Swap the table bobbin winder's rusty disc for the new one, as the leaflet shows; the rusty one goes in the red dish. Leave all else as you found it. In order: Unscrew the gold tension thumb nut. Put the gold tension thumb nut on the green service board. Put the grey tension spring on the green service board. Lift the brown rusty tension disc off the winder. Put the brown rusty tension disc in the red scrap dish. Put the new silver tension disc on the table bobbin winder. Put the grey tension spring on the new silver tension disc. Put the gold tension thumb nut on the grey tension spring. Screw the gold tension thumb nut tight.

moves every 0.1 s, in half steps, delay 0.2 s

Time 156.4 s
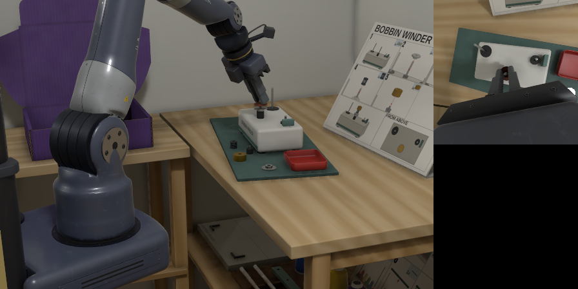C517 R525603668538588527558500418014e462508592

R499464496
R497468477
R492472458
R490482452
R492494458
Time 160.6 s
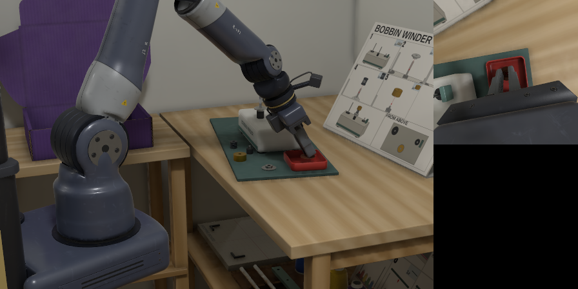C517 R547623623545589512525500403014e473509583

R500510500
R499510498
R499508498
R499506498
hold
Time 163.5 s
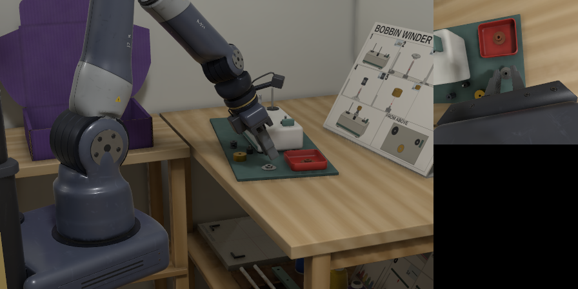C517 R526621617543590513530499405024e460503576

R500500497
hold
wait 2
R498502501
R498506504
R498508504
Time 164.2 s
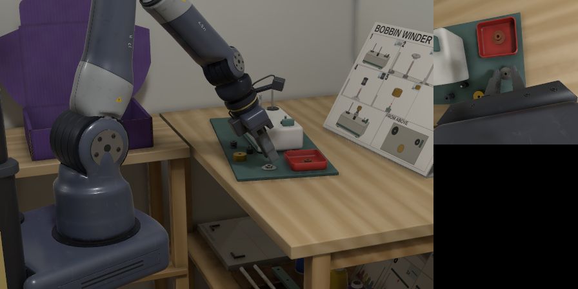C517 R526622617542590513530499405024e461503576

R500508503
R500508500
R500510500
R500510500
R500508500
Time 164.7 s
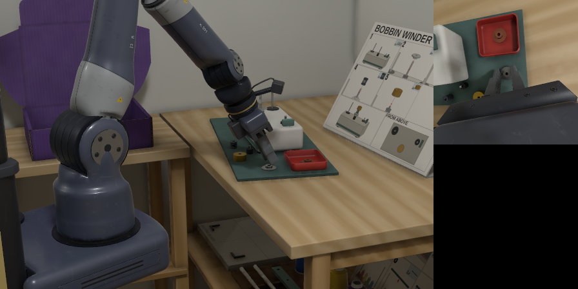C517 R526624618542590513530499405024e462504578

R499508498
R499508498
R502508499
R502506499
hold
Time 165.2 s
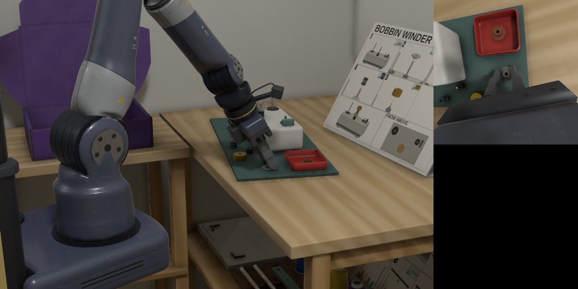C517 R526627618542590513530499405024e464505580

hold
R502502499
R502498499501500502476
hold
R500498500
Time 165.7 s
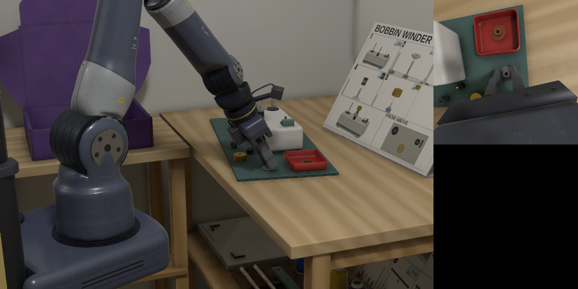C517 R526627618542590513530499405024e464505580

hold
hold
hold
R502488499
R501472502
R497454518500496500500
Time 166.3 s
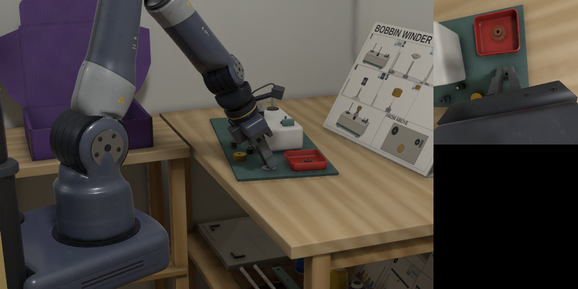C517 R526627618542590513530500405015e464505579

R494442538500492500500
R492440557500488500500
R489442570500486500500
R490442577500484500500
R490446580500482500500
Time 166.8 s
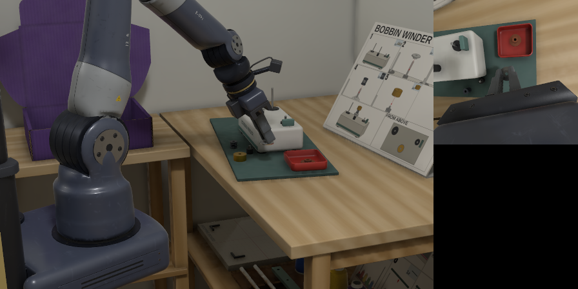C517 R525613628541590516536500407015e458503576

R489450583500480500500
R491452584503480500500
R492454583503484500500
R491458582500486500500
R491468572500488500500
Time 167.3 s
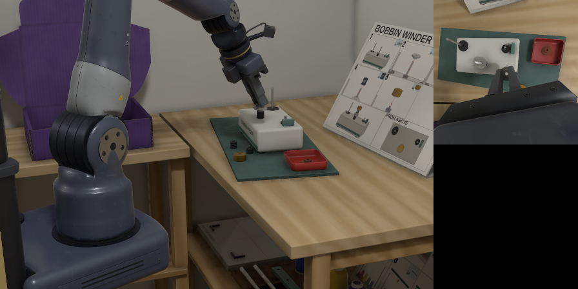C517 R523600648538590522550500413015e456503579

R492482555502492499500
R497496531
R499508511
R502508499
R500504497
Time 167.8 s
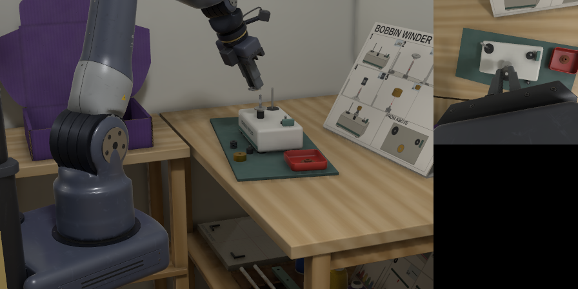C517 R522594665537590525557499418015e458506587

R500502497
hold
hold
R500498497
hold
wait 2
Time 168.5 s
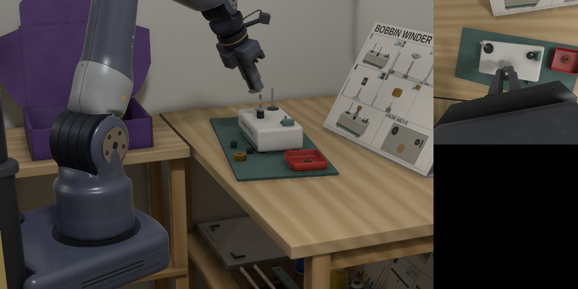C517 R522596665537589525557500418015e459506587

R502498499
R504500502
R508500504
R508500504
R508500504
R508500504
R508502504
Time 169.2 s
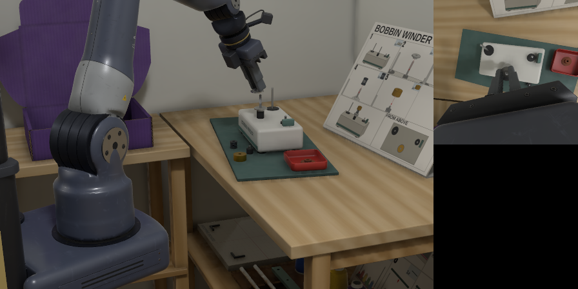C517 R523596667537590525557500418015e460506588

R505502503
R504504502
R502508499
R500510497
R499510498
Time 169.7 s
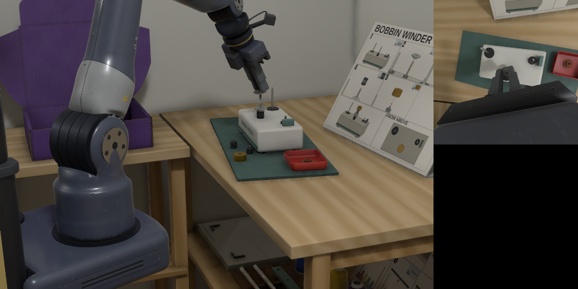C517 R525597668537589525557500418015e461507590

R500512500
R500498500
hold
hold
hold
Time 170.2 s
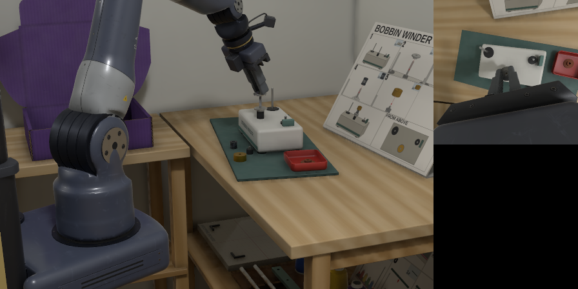C517 R525598668537589525557500418015e461507590

R500498497
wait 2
R503500500
hold
R500500500
hold
R497500500
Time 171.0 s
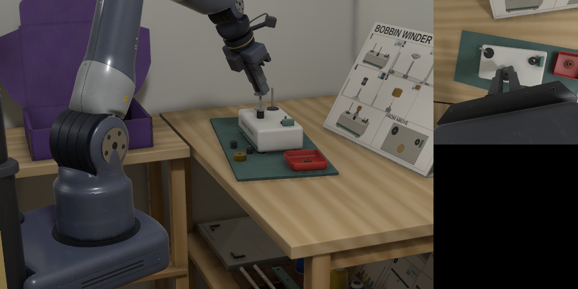C517 R526598668537590525557500418015e461508591

R496498498
R498498494
hold
R502498496
hold
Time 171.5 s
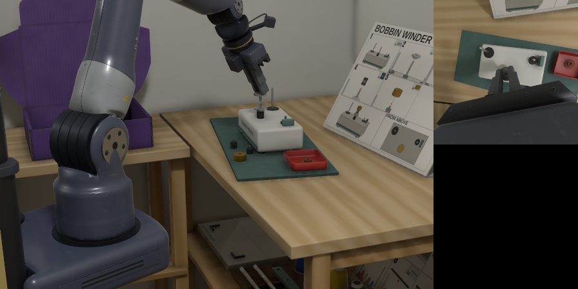C517 R525598668537589526557500418014e461508590

R503498498
hold
R502498499
hold
R499500498
hold
R498500497
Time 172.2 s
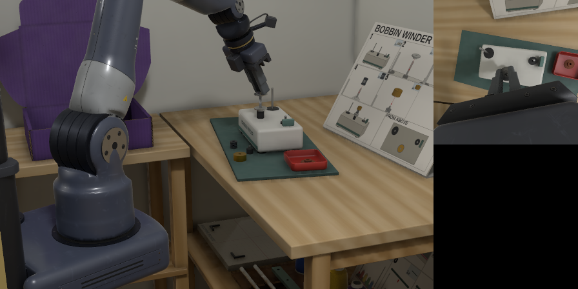C517 R526598668537590525557500418014e462508591

hold
hold
hold
R500502497
R500506497
R500510497
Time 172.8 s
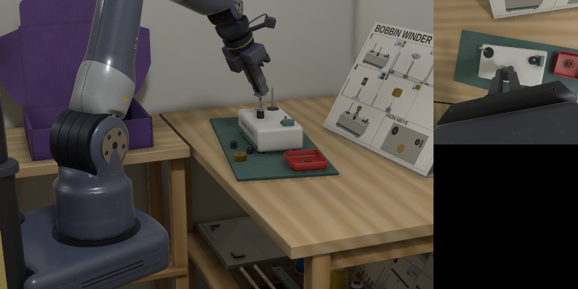C517 R525598668537589526557500418014e461508590

R499510498
R499510498
R500510497
R500510497
R500508497
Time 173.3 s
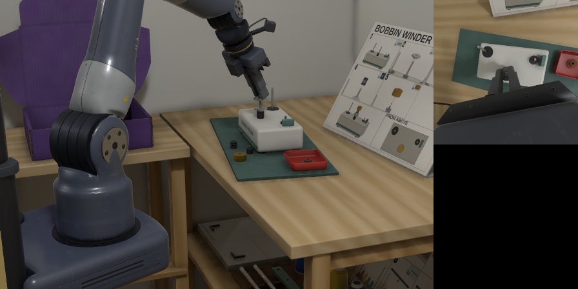C517 R525601668537589525557500418014e462508591

R499508498
R499510498
R500510497
R500508497
R500506497
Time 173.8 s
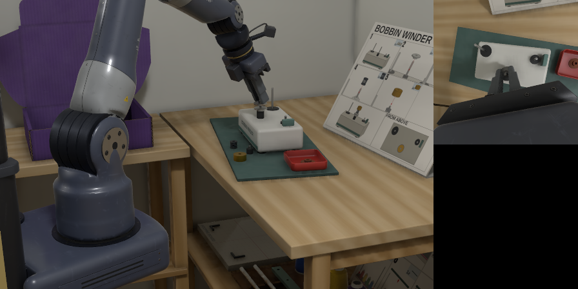C517 R525603668537589525557500418014e463509592

R500506497
hold
hold
R499500498498500501510
R499498498498500501509
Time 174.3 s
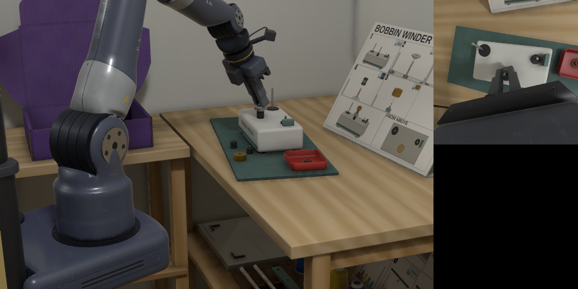C517 R525606668537589526557500418014e463509593

hold
hold
hold
hold
hold
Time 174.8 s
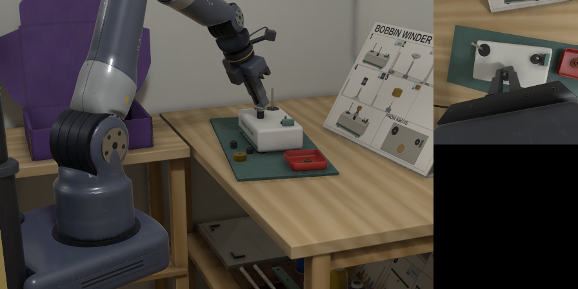C517 R525606668536590525557499418014e463509593

hold
R502484499502500499510
R500472497
R500462497
R496462495
R476480483500498500500
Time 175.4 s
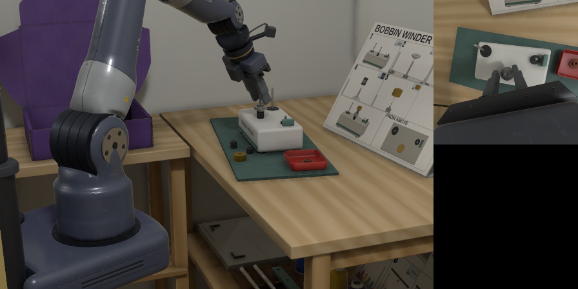C517 R525603668537589526557500418034e462508592

R457502468500496500500
R446530461500496500500
R445550460502496499500
R450562466502494499500
R460568473
